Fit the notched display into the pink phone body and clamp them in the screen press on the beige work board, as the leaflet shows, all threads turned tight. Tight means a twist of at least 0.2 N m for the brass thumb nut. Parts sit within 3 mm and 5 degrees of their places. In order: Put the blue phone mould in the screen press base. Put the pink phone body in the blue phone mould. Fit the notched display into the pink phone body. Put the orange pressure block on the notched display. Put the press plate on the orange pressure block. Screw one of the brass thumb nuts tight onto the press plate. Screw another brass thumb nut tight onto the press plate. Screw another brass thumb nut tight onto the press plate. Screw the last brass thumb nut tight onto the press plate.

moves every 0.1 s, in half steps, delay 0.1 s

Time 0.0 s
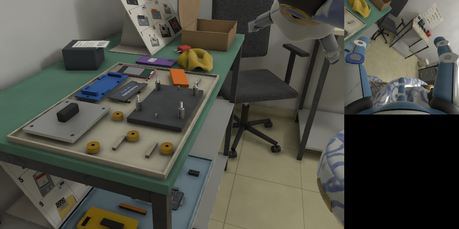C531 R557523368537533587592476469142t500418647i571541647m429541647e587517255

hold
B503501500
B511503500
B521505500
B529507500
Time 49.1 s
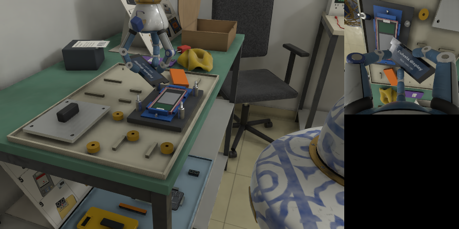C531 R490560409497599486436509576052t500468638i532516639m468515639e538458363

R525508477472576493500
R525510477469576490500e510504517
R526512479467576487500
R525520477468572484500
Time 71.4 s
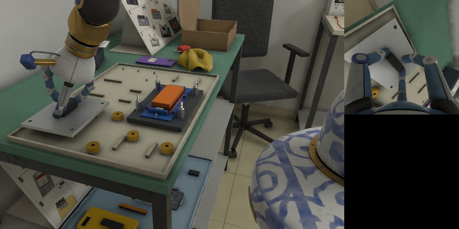C531 R440567388450585517490475596040t500463646i508504639m469520647e526460348

R574438521t500516495i504503502m515480492
R597460528499502498500t500515496i504503502m514481493
R607478532m513482493
R612486532499502498500i502501501m514481493
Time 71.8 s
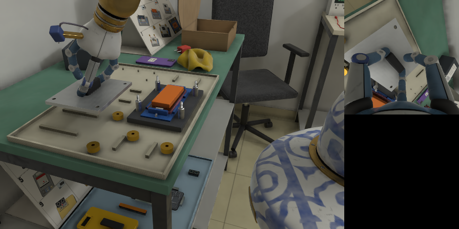C531 R459558394450585518491475596044t500462647i512507641m468520647e543451349

R614490531t500516496i500499500m515481493
R614492531t500517495i498499499m516480492
R611494530499502498500
R608496527
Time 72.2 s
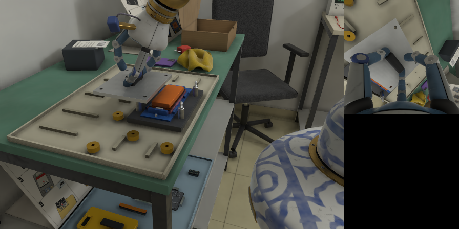C531 R483555400450585519493474596043t500462647i512507641m468520647e559446350

R588504523
R558518515498500496500
R530520508
R512510503t500516495i501500500
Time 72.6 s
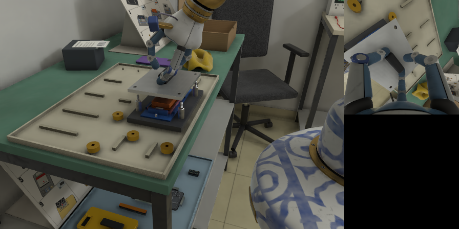C531 R496558404451585518493475597043t500462647i511507640m468520647e564445351

R504502500
Rm515481493
hold
Rt500518495i499499500m517480492
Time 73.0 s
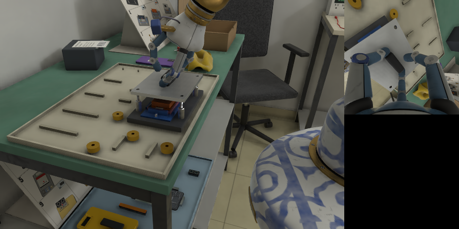C531 R497558404451585518492475597044t500462647i512507640m468520647e564445351

Ri498499499m518479491
hold
Ri499500500
Rt500517495i501500500m517480492
hold
Ri502501501m516481493
hold
R502500499
Ri499500500m517480492
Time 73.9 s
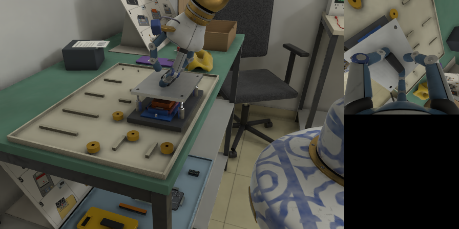C531 R497558404451585518493475597044t500462647i512507641m468520647e564445351

hold
hold
R499504503500498500500
R497510504503496501500m516480492
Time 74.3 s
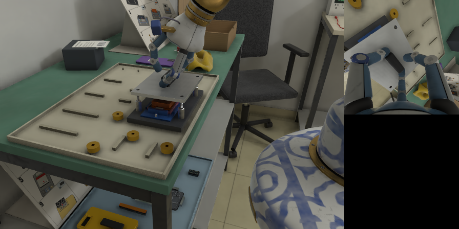C531 R496559404451585518492475596043t500462647i511506640m468520647e564445352

R499514503
R502514499500498500500t500516496i501501501m515481493
R502508499
hold
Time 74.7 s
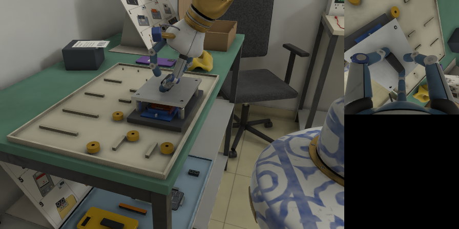C531 R496562405451585518491474596044t500462647i511507641m467519647e563446355

Ri501500500
Rt500516496m514482493
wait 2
R502508499
R500518500t500512497m512486495
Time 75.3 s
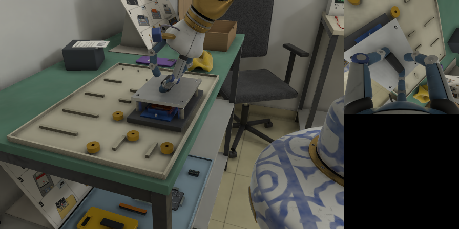C531 R496563405451585518491474596044t500462647i512507641m467519647e563446356

R500514500t500504499m504495499
Rt500499500m499500500
Rt500498500i501501500m498500500
Rt500497500i502501500
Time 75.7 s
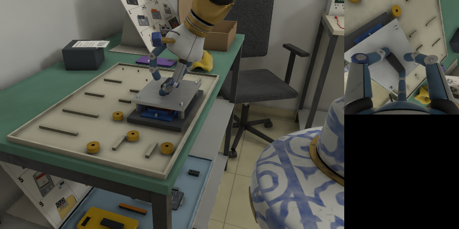C531 R496564405450585518491474596046t500462646i513507641m466522647e563447358

Rt500496500i503502500m498500500
Rt500492501i508505502m495501500
Rt500488501i519511505m491503500
Rt500486501i521512505m490503500
Rt500486500i517510503m490503499
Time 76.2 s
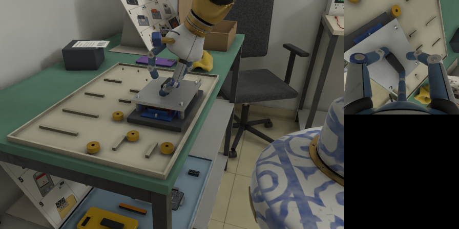C531 R496564405450585518491474596059t500459646i524514644m463523647e563447358

Rt500486500i510506501
Rm492501500
R499504498t500488501
Rt500495501i502501500m498499501
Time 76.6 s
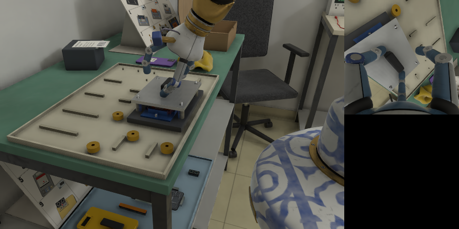C531 R496564405450585518491474596076t500454646i537522646m459525646e563447357

R499504498t500501501i497498500m503497501
R499502498t500508500i490494498m511492499
Rt500514498i483490496m518488497
R498500501t500514498m517489496
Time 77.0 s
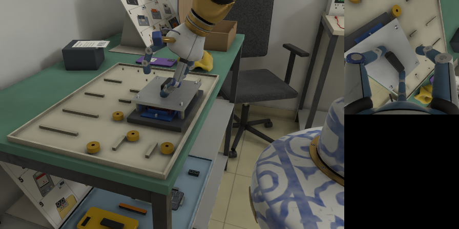C531 R496564405451585518491474596065t500457646i533519645m464521646e563447357

Rt500495501i509505502m495503501
R500496500t500492501m492503501
Rt500492501m492503501
Rt500494501m496502501
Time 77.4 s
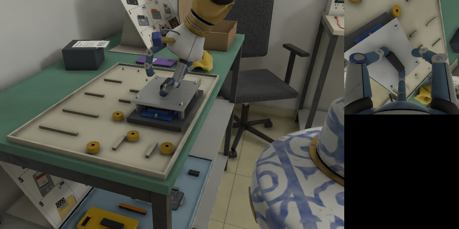C531 R496564405451585518491474596069t500456646i535520646m462522646e563447357

Rm499500500
R498498501m501500500
R498482501
R496466495504496498500
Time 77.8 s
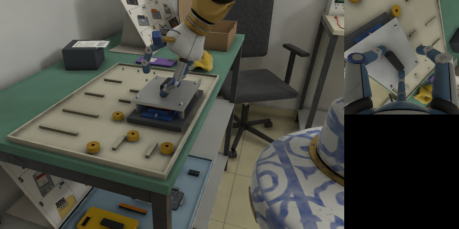C531 R496563405451585518491474596076t500453647i538522647m460523647e563446355

R484464481515472489500t500502500
R468474464525444477500i497499500m502498500
R458492451530424470500t500508499i493496500m507496500
R454508444533414467500t500512499i490494500m510494500
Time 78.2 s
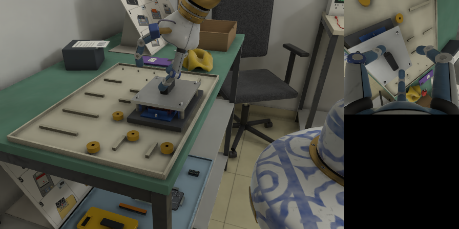C531 R492557399456588516461465585073t500454647i537522647m461522647e561445348

R453518442531408468500t500512500i490494500m511494500
R451520443528406469500t500512500i489494500m511494500
R451520443523406469500t500512500i495497500m510494500
R453520442521404470500t500505500i495497500m505497500
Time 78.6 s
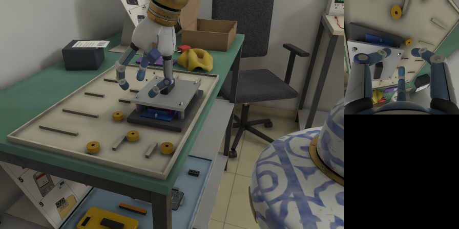C531 R482561387469594510410467530045t500469647i526515647m474515647e552447349

R453520442518404472500t500505500i497498500m504498500
R453520442514402474500t500505498i492495497m507496497
R451520443511402475500t500502500i498499500m501499500
R453520442507402477500
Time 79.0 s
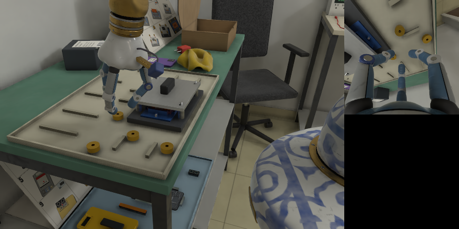C531 R472566374484599505410488457030t500476646i520511646m481511646e541453352

R457520445502408481500t500499501
R461520454500420485500
R471518467499440487500
R483516477498462492500
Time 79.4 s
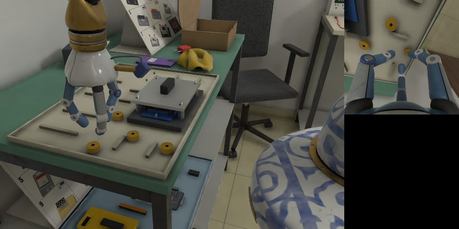C531 R463570363496600501454499411033t500475647i521512647m479512647e530460356

R492510488499482498500
hold
hold
hold
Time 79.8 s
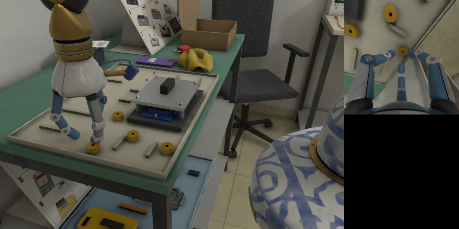C531 R462572360498600500465499406033t500475647i521512647m479512647e529461356

hold
R504516498499500498500
R507530497498502496500t500503500i498499500m502499500
R505536496t500504499i495497498m505497498
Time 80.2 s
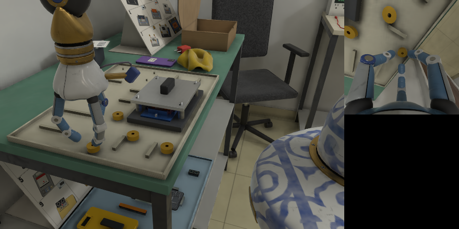C531 R463575360500600499465499406032t500476647i521512647m479512647e527462357

R503532496t500502500i498499500m502499500
R502518499
hold
hold
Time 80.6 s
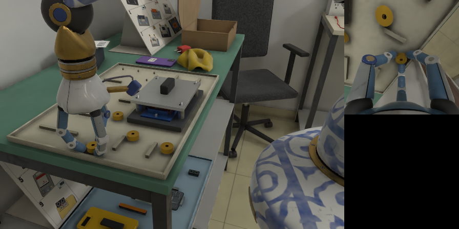C531 R463579360500600499464499407028t500478647i519511647m481511647e525464357

Rt500503500i498498500m503499500
Rt500505500i496497500m505497500
Rt500505500i495497500
Rt500501500i495498500m501499500
Rt500504498i496498497m505497497
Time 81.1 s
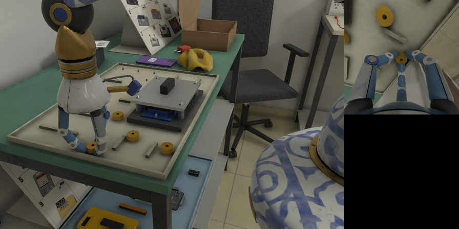C531 R463579360500600499464499407022t500481647i516509648m483510648e526464357

Rt500509496i489494494m512493494
Rt500511495i488493493m514492493
hold
hold
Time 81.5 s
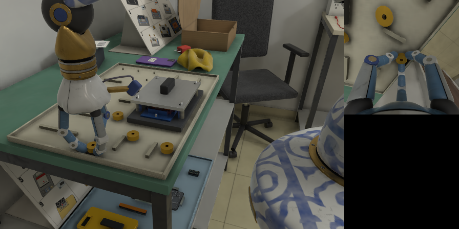C531 R463580360500600499464499407020t500482646i516509646m484509647e526464357

R506482504500496500500
R518466509500486500500
R544460524500464500500
R571462540502444499500
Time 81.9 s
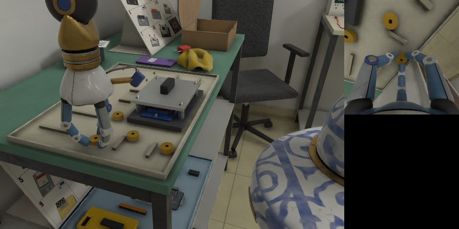C531 R468574362500600499477499403020t500482646i516509646m484509647e531460358

R589462549502432499500t500510495i487492493m513492493
R597462552499424498500t500512495i485491492m515491492
R598464554499422498500t500513494i484491491m517490490
R598466554501424497500i483490490m517489490
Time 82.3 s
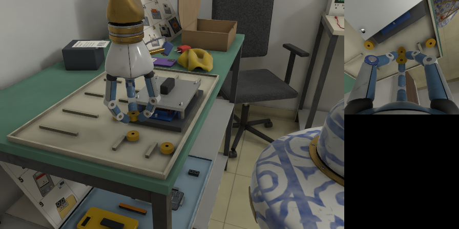C531 R488566373499600500531500405020t500482646i515509646m485509647e550451360

R594468551501426497500
R585476546499432498500
R563494535499450498500
R538508520501468497500
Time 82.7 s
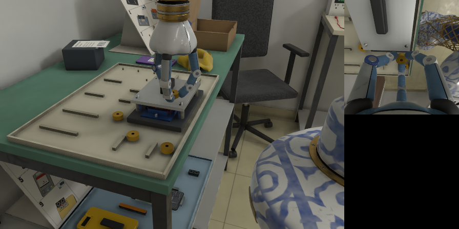C531 R506561383499600500571501430019t500482646i515508646m484509646e563447356

R518510509501484497500
Rt500512495i486492493m515491492
Rt500509496i489493495m512493494
Ri489493494
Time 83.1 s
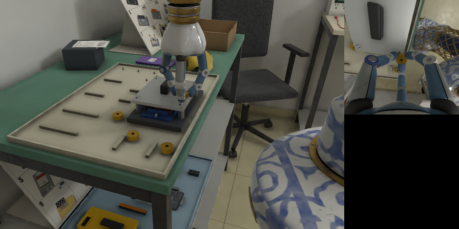C531 R508563384500600500576500435020t500482646i515509646m484509646e563447357

Ri488493494
hold
hold
R496506502
R495514503
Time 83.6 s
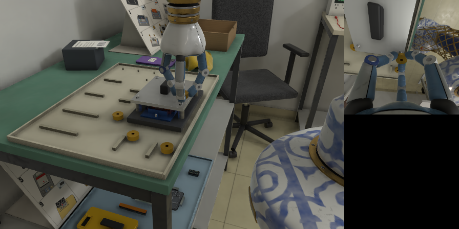C531 R508563384500600500576500435020t500482646i516508646m485509646e563447357

R496518502
R498516501
R500508500
hold
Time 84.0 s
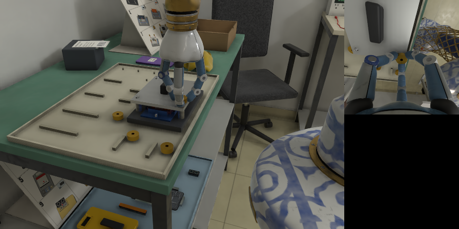C531 R507566385500600500576500435020t500482646i516508647m485509646e562448360

Rt500511495i486492492m513491493
Rt500513494i484491491m515490491
Rt500514493i482490489m517489490
Ri482491490
Rm516490491
hold
R499502498500508500500
R499502498500544500500
R499502498500584500500
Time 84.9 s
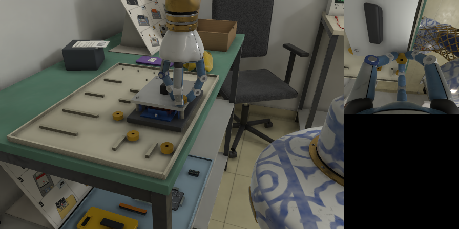C531 R507566385500600500566500425019t500482646i516508646m485509646e561448359

R499500498501602502500
R500500500501606502500
R500502500500608500500
R499500498500608500500
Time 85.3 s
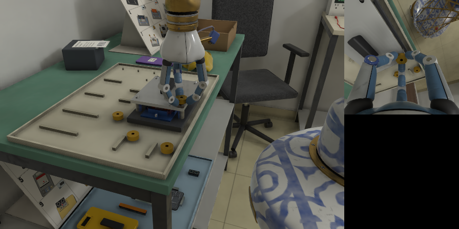C531 R507566385500600500495500400019t500482646i516508646m485509646e559447356

R499500498501606502500
R500500500501606502500
R500500500500606500500
R500500500500606500500
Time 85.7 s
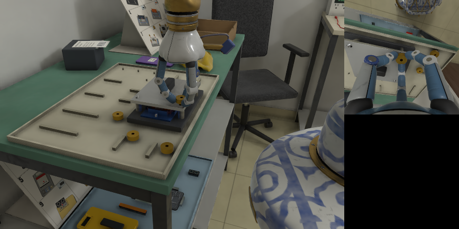C531 R507566385500600500425500434019t500482646i515508646m485509646e557447354

R500500500500606500500
R502500499501606502500
R502500499501606502500
R499500498500606500500
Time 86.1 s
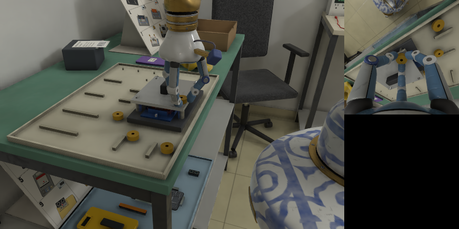C531 R507566385500600501400500508019t500482646i515509646m485509646e556447351

R500500500500606500500
R500500500501606502500
R502500499501606502500
R502500499500606500500
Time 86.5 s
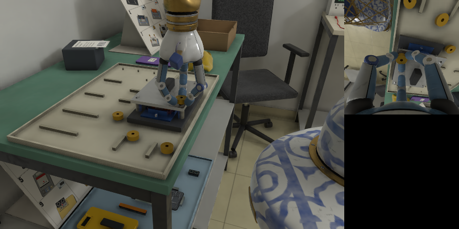C531 R507566385500600501436500577019t500482646i515509646m485509646e554447349

R500500500500606500500
R500500500501606502500
R502500499501606502500t500513494m516488490
R502500499500606500500
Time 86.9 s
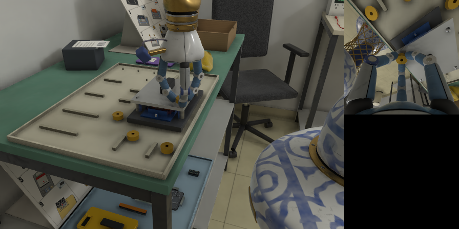C531 R507566385500600500510500599019t500482646i515509646m485509646e553447347

R502500499500606500500
R501500497501606502500
R501500497501606502500
R500500500500606500500e496500497
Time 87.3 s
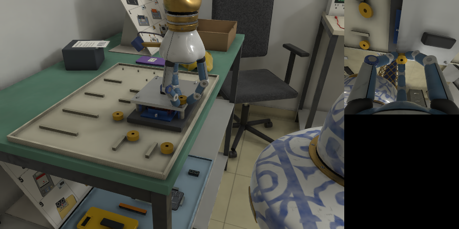C531 R507566385500600500579500562019t500482646i516509646m485509646e551447345

R500500500500606500500
R502500499500606500500t500510496i486493493m512492494
R501500497500606500500t500504499i495498498m505497498
R499500498500598500500t500500499i501500500m500501500
